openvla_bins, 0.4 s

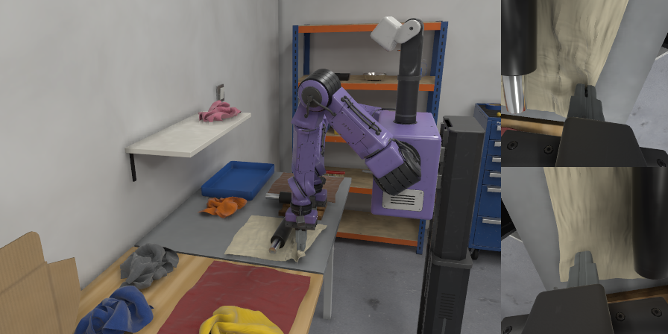R 223 199 1560, 3 95 32, -95 -8 31, 0. L 165 256 1399, 3 95 32, 95 7 -31, 2. Base. Camera 732, -3 -95 -32

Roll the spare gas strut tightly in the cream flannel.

129 131 125 128 128 128 70 128 128 128 128 128 128 0 128 128 128
